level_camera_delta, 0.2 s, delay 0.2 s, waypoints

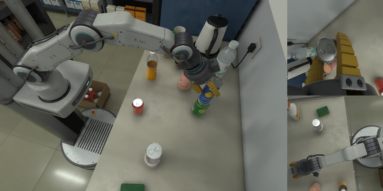R 261 486 333, 62 78 -7, -48 31 -82, 58. Camera 724, 0 85 53, 100 1 0

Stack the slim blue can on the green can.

R520503510500498499490
